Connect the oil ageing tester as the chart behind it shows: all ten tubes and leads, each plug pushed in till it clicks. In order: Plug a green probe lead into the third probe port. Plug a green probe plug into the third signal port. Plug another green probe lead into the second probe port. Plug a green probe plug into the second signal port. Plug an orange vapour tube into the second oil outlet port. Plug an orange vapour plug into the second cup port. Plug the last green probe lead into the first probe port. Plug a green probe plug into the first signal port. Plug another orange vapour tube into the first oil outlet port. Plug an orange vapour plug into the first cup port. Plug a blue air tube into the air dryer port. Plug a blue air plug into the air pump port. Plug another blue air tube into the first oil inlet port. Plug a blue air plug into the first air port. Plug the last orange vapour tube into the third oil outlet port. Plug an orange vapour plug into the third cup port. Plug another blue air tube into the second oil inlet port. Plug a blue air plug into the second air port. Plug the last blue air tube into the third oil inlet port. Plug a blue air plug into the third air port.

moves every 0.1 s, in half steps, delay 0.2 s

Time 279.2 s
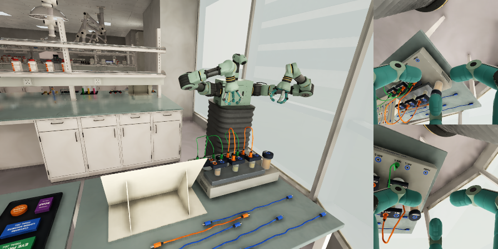C519 R584562552525597506594474521040t500472633i524514633m476514633e504529559 L667562570475597495594526521040t500528633i524486632m476486633e735542599

B503528449
B503531443
B504535437
B504538431
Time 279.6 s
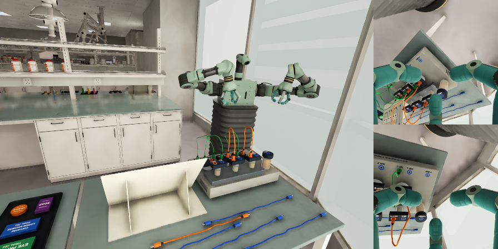C519 R581562556526597503596474508040t500472633i524514633m476514633e503529575 L666562563474597498596526508040t500528633i524486632m476486633e737542583

B505540426
B505542422
B506545418
B506547414
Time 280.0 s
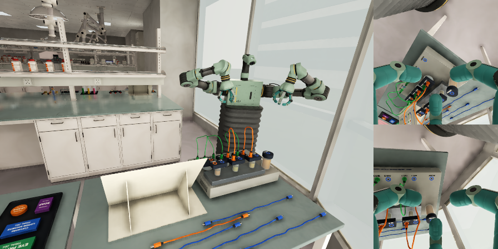C519 R578562565526597497596474487040t500472633i524514633m476514633e506529598 L663562553474597504596526487040t500528633i524486632m476486633e737542559

B507548412
B507549410
B507549409
B506549409
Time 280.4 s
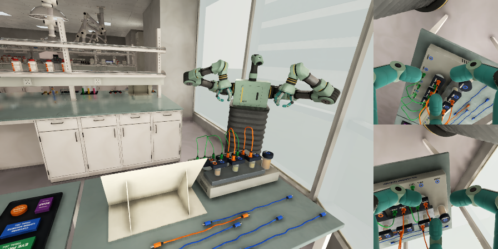C519 R577562574525597492591474467040t500472633i524514633m476514633e515529625 L657562545476597509591526467040t500528633i524486632m476486633e730542531

B506549409
B506549410
B507548411
B506547414
